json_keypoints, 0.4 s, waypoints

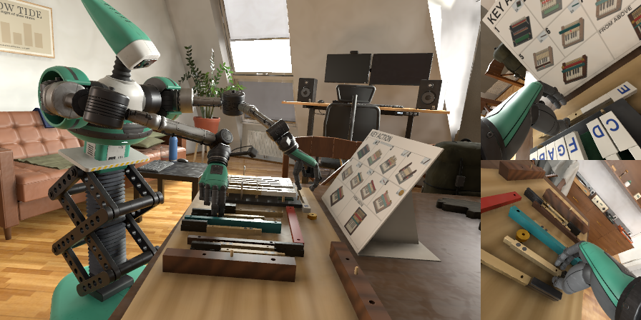R 595 -78 29, 2 -7 -100, 53 -85 7, 21, tips 15 29 125, 24 64 126, 7 65 126, -10 40 64, -22 39 56. L 716 275 53, 4 2 -100, -86 -50 -5, 27, tips 15 -25 125, 24 -68 126, 6 -67 126, -10 -40 66, -21 -39 59. Base. Camera 1084 -758 352, -52 83 -20, 84 54 5
{"right": {"points": [593.1, -69.6, 148.4, 584.2, -61.1, 27.3, 605.6, -95.5, 30.1], "thumb": [15.1, 28.9, 124.9], "index": [24.0, 64.4, 125.6], "middle": [6.5, 64.5, 125.9], "ring": [-9.9, 40.0, 63.5], "little": [-21.8, 39.4, 56.0]}, "left": {"points": [710.8, 272.0, 173.2, 695.4, 262.7, 52.2, 736.1, 286.4, 54.4], "thumb": [15.0, -25.3, 124.6], "index": [24.0, -67.5, 125.9], "middle": [6.2, -67.5, 125.6], "ring": [-9.6, -40.1, 66.3], "little": [-21.4, -39.0, 59.4]}, "base": [0.0, 0.0, 0.000]}

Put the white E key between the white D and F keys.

{"right": {"points": [592.1, -70.5, 157.6, 583.7, -61.1, 36.6, 604.8, -95.1, 39.1], "index": [24.0, 64.9, 125.6], "middle": [6.5, 64.6, 125.9], "ring": [-9.9, 40.3, 65.5], "little": [-21.7, 39.4, 59.4]}, "left": {"points": [710.8, 271.9, 173.1, 695.4, 262.7, 52.2, 736.1, 286.3, 54.4], "thumb": [15.2, -24.8, 124.7], "index": [23.1, -67.2, 125.9], "middle": [6.1, -67.0, 125.6], "ring": [-9.7, -40.4, 65.0], "little": [-21.2, -39.3, 59.5]}, "base": [-0.1, 0.5, -0.001]}
